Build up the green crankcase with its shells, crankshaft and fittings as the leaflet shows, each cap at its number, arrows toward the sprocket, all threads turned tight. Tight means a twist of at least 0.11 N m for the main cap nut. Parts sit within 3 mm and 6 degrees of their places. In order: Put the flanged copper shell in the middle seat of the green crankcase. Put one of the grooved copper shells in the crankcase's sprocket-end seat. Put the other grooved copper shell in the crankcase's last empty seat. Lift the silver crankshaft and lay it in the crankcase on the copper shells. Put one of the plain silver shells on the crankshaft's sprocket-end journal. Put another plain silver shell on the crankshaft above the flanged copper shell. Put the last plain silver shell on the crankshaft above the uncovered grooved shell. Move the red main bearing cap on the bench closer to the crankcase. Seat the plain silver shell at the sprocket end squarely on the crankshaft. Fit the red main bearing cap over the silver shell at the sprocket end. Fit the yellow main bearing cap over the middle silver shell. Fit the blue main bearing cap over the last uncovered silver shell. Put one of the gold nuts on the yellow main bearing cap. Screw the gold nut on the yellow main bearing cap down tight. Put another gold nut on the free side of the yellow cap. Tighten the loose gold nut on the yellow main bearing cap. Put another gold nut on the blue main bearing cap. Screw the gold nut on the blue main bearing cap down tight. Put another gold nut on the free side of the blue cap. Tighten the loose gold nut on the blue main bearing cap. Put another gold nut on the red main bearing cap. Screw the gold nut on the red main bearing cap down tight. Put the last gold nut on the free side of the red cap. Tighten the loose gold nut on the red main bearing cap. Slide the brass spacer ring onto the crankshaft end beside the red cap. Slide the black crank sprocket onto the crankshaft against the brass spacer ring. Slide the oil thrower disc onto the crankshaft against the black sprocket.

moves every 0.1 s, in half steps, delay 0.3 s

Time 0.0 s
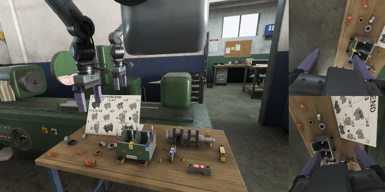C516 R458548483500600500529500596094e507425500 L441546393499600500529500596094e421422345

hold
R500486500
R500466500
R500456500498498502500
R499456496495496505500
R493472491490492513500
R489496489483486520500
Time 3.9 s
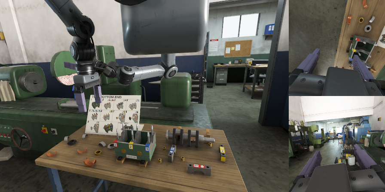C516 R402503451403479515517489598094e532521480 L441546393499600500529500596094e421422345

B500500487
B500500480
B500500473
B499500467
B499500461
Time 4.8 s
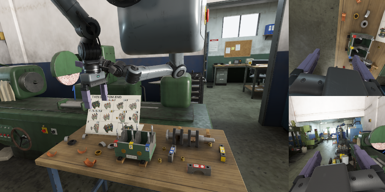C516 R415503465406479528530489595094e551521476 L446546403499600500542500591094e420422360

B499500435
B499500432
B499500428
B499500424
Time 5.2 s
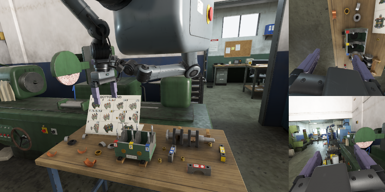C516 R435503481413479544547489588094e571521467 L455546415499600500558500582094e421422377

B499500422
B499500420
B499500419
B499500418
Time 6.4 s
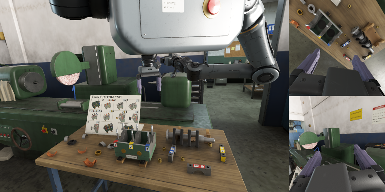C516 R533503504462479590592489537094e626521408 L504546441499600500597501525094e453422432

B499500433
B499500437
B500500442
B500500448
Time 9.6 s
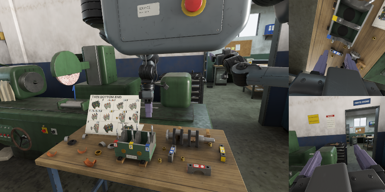C516 R606503473516479597598489482094e634521342 L498574428500600500505500600048e452468473

L424542492502422500500e391532437
L426542492502422500500e390526427
L425542490500424500500
L424542492500424500500
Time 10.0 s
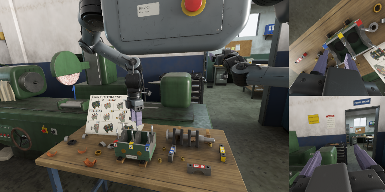C516 R606503473516479597598489482094e634521342 L479585426500600500442500581048e420481459

L424542492500422500500
L425542490500424500500
L425542490502424500500
L426544492502424500500
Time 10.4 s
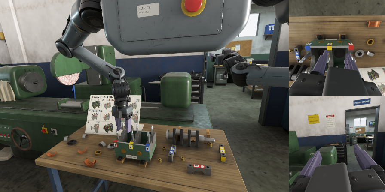C516 R606503473516479597598489482094e634521342 L464593425500600500409500541048e404482447

L426544492500424500500
L425544490500422498500
L425546490502422498500
L425548490502424500500
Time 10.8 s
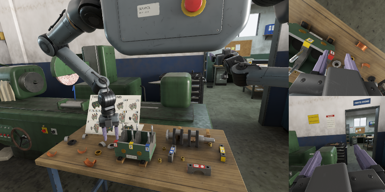C516 R606503473516479597598489482094e634521342 L448603423499600500402499482048e393480434

L426550492500424500500
L426554492500424500500
L429554491500428500500
L448548493500446500500
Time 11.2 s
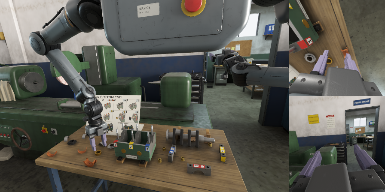C516 R606503473516479597598489482094e634521342 L431614421500600500429500430048e388479427

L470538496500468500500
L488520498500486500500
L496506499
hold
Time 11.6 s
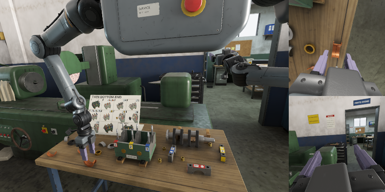C516 R606503473516479597598489482094e634521342 L418625419500600500469500405048e389483426

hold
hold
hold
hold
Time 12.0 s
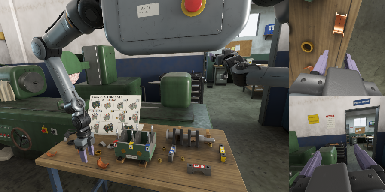C516 R606503473516479596598489482094e634521342 L417627419500600500472500404048e389485426

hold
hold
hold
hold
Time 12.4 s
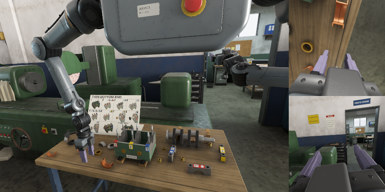C516 R606503473516479596598489482094e634521342 L417627419500600500472500404048e389485426

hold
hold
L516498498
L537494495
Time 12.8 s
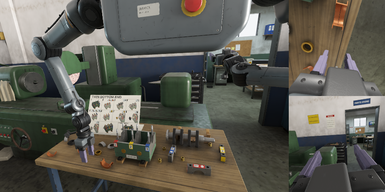C516 R606503473516479596598489482094e634521342 L417627419500600500472500404048e389485426

L562492490
L576490486
L582494487
L578500488502502502500e529534522
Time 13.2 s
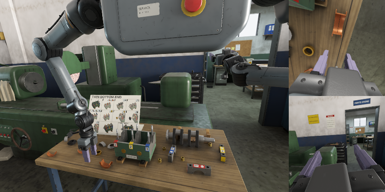C516 R606503473516479596598489482094e634521342 L422626418500600500472500404048e390486426

L556508491e528530520
L531514494500500500500e521524513
L510512497
hold
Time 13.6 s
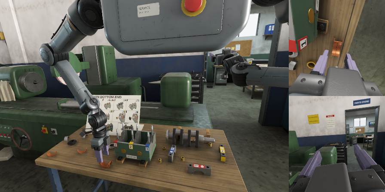C516 R606503473516479596598489481094e634521342 L441625415499600501471501404048e396493431

hold
hold
L494512503
L487524504498500498500
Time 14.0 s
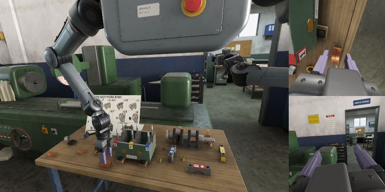C516 R606503473516479596598489482094e634521342 L442627415499600500472500404048e397495431

L492532503
L496536501
L500532500
L500526500
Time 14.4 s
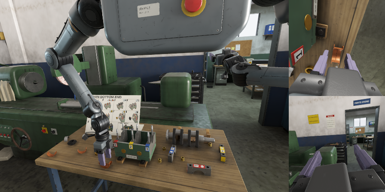C516 R606503473516479596598489482094e634521342 L440630415500600500472500404048e398496431

L498514500
hold
L500500500
hold
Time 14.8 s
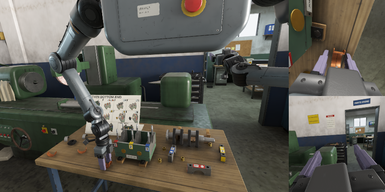C516 R606503473516479596598489482094e634521342 L440637416500600500472500404048e401501431

L502500500500500500460
L500500500500500500460
L500500500500500500460
hold
L500500498500500500463
hold
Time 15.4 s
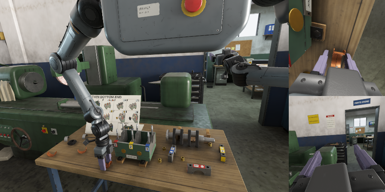C516 R606503473516479596598489482094e634521342 L440637416500600500472500404045e402501431

L500496500
L500480500
L500460502
L501434504500496500500
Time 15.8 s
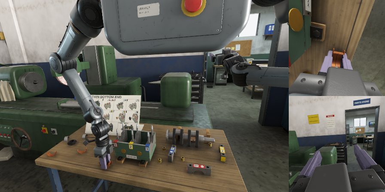C516 R606503473516479596598489482094e634521342 L440637415500600500472500404027e401501431

L507414505500492500500
L515408510500484500500
L524408513500474500500e472444494
L534412521500460500500
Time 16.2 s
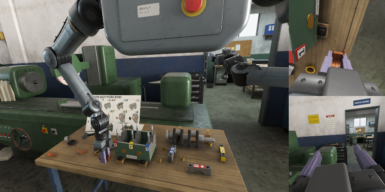C516 R606503473516479596598489482094e634521342 L441626416500600500474500404027e397495431

L545418528500448500500
L554430533500438502500
L562444538500430502500
L565458543500424500500
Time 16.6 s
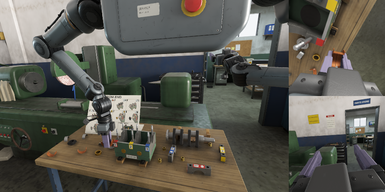C516 R606503473516479596598489482094e634521342 L447606419501600500498500400027e390483429

L565468543500424500500
L563474541500424502500e550526553
L563478541500426502500
L562482538500428500500
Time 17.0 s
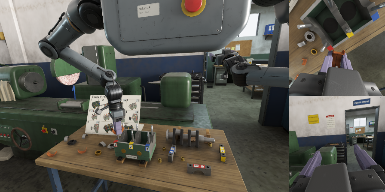C516 R606503473516479596598489481094e634521342 L462593429500600500556500417027e395484436

L556488534500432500500
L541500524500450500500
L524512515500470500500
L509528507
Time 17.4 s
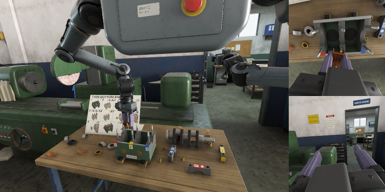C516 R606503473516479596598489481094e634521342 L474589436500600500588500452027e404489444

L502542502
L500542500502500500500
L500536500
L500520500
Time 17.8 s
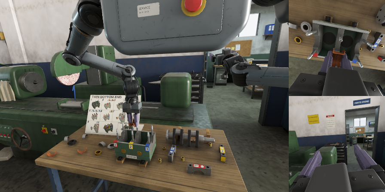C516 R606503473516479596598489482094e634521342 L478594439500600500595500470027e410493447

L498506500
L498500500
hold
hold
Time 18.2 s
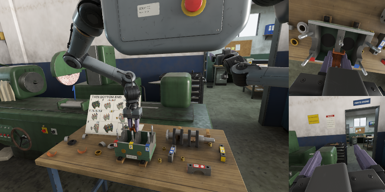C516 R606503473516479596598489482094e634521342 L478600439500600500595500470027e411496446

Le495508489
Le489522474
Le486528466
Le489530464
Le491530462
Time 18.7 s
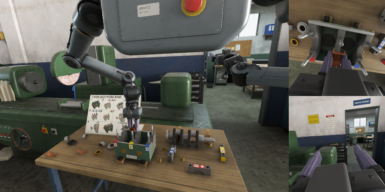C516 R606503473516479596598489482094e634521342 L478600439500600500595500470027e410498443

Le493532463
Le495530463
Le497532461
Le499532458
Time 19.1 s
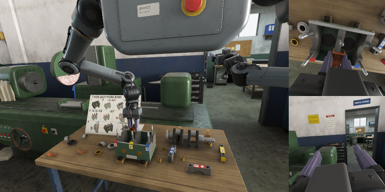C516 R606503473516479597598489482094e634521342 L478600439500600500596500471027e407505435

Le501532458
Le504534456
Le508536455
Le512536453
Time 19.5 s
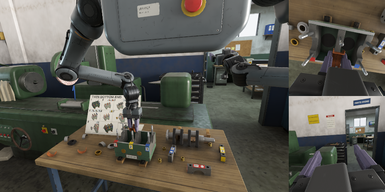C516 R606503473516479597598489482094e634521342 L478600439500600500596500471027e407510428

Le514536451
Le516532456
hold
hold
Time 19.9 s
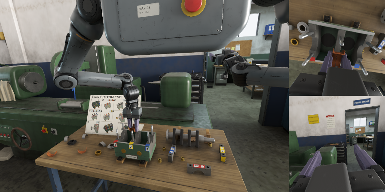C516 R606503473516479597598489482094e634521342 L478600439500600500596500471027e408518418

hold
hold
L502504500497500496500
L506508503495500489500e482486498
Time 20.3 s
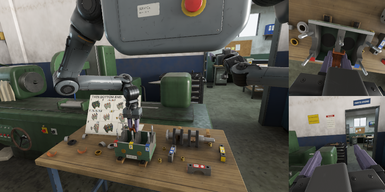C516 R606503473516479596598489482094e634521342 L478600439500600500596500471027e410522412

L505516505498500488500e478480501
L504524503499500490500e482486496
L502530500499500494500
L502532500
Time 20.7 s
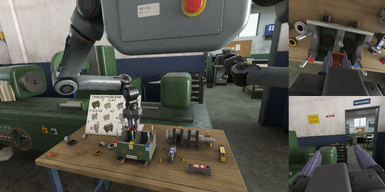C516 R606503473516479596598489482094e634521342 L479601439503600498596496471027e409521412

L502530500
L500526498
L498514498
hold
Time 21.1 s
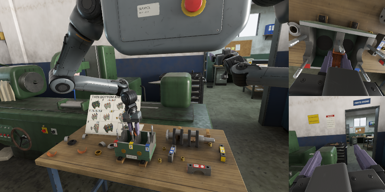C516 R606503473516479596598489482094e634521342 L479607440508600497595491471027e407520411

hold
hold
L500500502
L502502502
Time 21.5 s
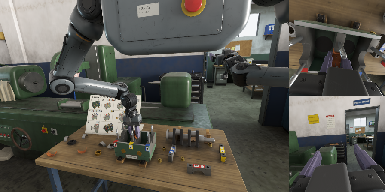C516 R606503473516479596598489482094e634521342 L479611440508600498595491471027e407520410

L502504502
L502504500500498500500
hold
hold
L502502498
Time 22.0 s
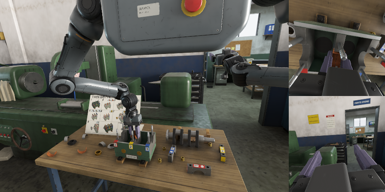C516 R606503473516479596598489482094e634521342 L480611440508600498595491471027e408521410

hold
L502502498500500502500
L502502500501500506500
L500504500503500510500
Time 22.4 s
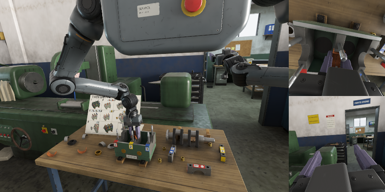C516 R606503473516479596598489482094e634521342 L480612440508600498596492472027e408521410

L500506500503502508500
L500508500501502506500
L500510500501500504500
L500510500
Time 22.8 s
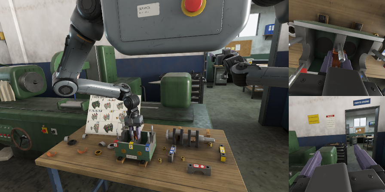C516 R606503473516479596598489482094e634521342 L480612440503600499596497472027e410523410

L500510500
L500510500
L500508500
L500508500
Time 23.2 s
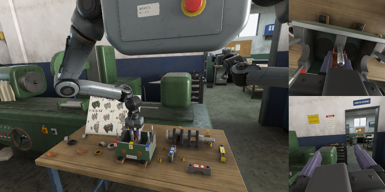C516 R606503473516479596598489482094e634521342 L480615440500600500596500471027e412524411

hold
hold
hold
hold
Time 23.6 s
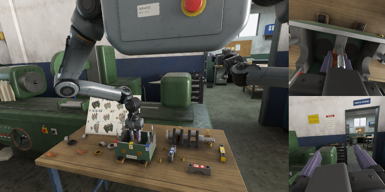C516 R606503473516479596598489482094e634521342 L480617440500600500596500471027e412524410

hold
hold
hold
L500500502500500500514
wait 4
L500500500
L500488500
L500468500
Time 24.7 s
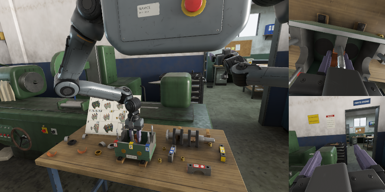C516 R606503473516479596598489482094e634521342 L480617440500600500596500471039e412524410

L498450500
L498436500e490482527
L486426500500494500500e478462546
L463422503500484500500e461450535
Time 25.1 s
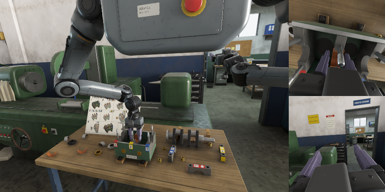C516 R606503473516479596598489482094e634521342 L480613440500600500596500471041e411524411

L437434502498474500500
L415454501498464500500
L401476501498458502500
L395492500500456502500
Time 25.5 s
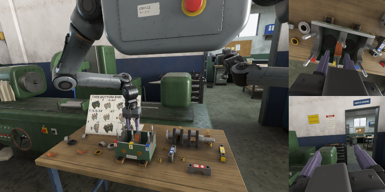C516 R606503473516479596598489482094e634521342 L474596441501600501598499479041e402513417

L397504503500458500500
L397512505500458498500
L399518505500458498500
L399522503500458500500
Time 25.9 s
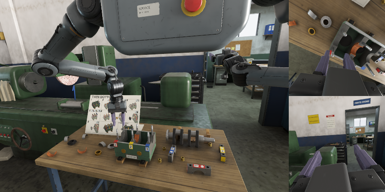C516 R606503473516479597598489482094e634521342 L452591441500600500599500511041e387492413

L401526503502458500500
L400526505502458500500
L399526503500458500500
L399528503500458500500
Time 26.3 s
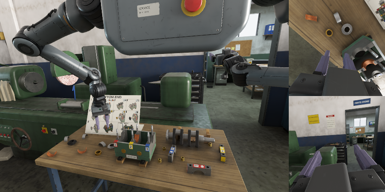C516 R606503473516479597598489482094e634521342 L432595441500600499592500539041e382477413

L401530503500458500500
L403532501500460500500
L417532501502466500500
L441530500502476500500
